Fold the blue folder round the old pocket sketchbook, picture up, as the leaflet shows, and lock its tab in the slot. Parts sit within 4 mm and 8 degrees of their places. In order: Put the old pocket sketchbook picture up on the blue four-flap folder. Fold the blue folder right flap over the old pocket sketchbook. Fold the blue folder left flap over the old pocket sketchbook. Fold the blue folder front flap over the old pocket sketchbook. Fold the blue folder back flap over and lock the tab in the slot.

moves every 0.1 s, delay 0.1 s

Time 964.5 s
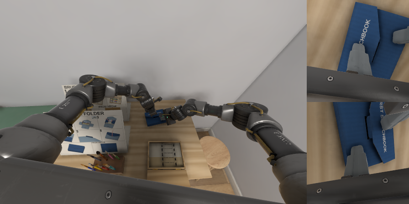C549 R514672353458585532472454585000e595589307 L501670366524594524531516406000e431576335

hold
L500503502
hold
L500504501
L501504500
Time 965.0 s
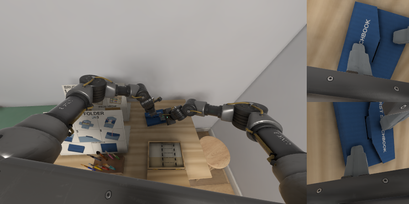C549 R514672354458585532472454584000e595589307 L501671366524594524531516406000e431577335

L501506500
L500507500
L500506501
hold
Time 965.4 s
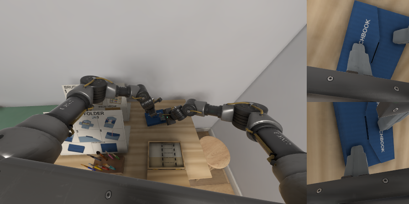C549 R514672354458585532472454584000e595589307 L501672366524594524531516406000e431578335

hold
R502503498 L500499501
R503494498498500499510 L499493501500500500510
R506486497 L497486500
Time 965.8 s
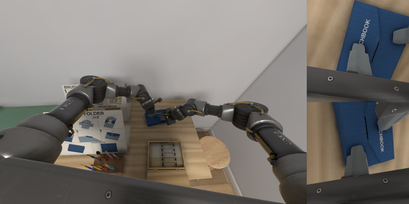C549 R514672353458585532472455585000e595588307 L501672365524594524531516406000e431577335

R510480495499500500540 L494480497500500500540
R516476493500500500536 L490476492500500500540
R522476492500500500540 L485475490500500500540
R523475492500500500540 L484474490500500500540
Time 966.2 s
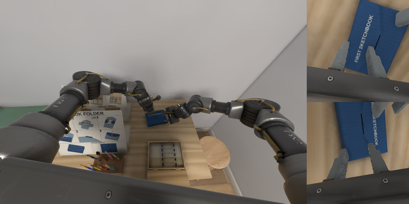C549 R519663351459586531472456585046e600583306 L497663363524594524531516406041e427573335

R523474492499500500527 L483473491499500500532
R520476493 L485473491
R518479494 L486475492
R513484495 L488481493
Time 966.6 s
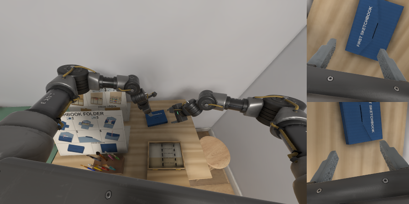C549 R528653347459586531472456585080e611576303 L491652359525594524531516406080e417565335

R510489497 L490486495
R505495499 L495493497
hold
R500500500
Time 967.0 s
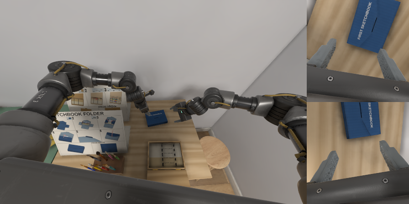C549 R532649346459586530472456585080e615572301 L487647357524594524531515406080e413561335

hold
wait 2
R499500499 L500500499
R499500498 L500499498
L500499498
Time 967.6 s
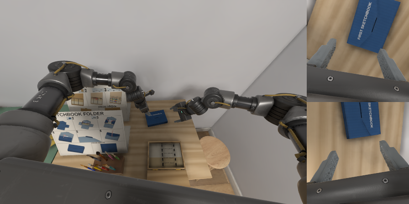C549 R532649346459586530472456585080e615572301 L487647357524594523531515406080e413561335

hold
hold
hold
hold
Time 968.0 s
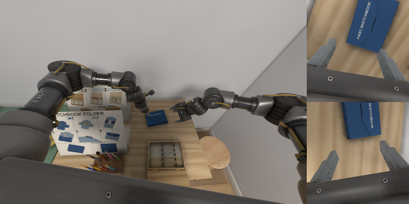C549 R532649346459586530472456585080e615572301 L487646357524594524531515406080e413561335

hold
hold
hold
hold
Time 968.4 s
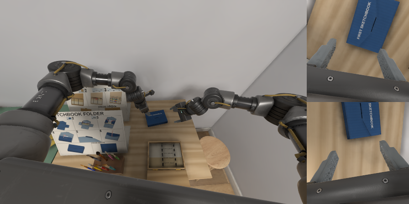C549 R532649346459586530472456586080e615572301 L487646357524594523531515406080e413561335

hold
hold
hold
hold
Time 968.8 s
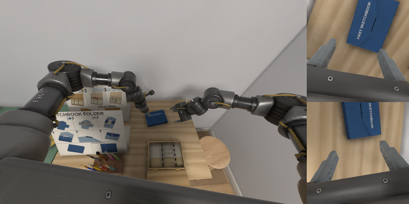C549 R532649346459586530472456586080e615572301 L487646357524594523531515406080e413561335

done
